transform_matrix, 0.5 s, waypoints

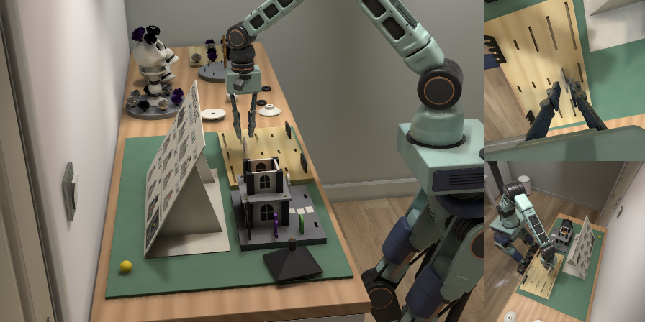R 505 -242 103, 1 0 -100, 100 5 1, 22. Base. Camera 637 1653 918, -6 -90 -43, -100 8 -4
matrix: -0.046 0.999 0.006 0.505 0.999 0.046 0.001 -0.242 0.000 0.006 -1.000 0.103; gripper: 0.022
base: 0.000 0.000 0.000

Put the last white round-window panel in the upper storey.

matrix: -0.047 0.999 0.006 0.506 0.999 0.047 0.001 -0.241 0.001 0.006 -1.000 0.067; gripper: 0.000
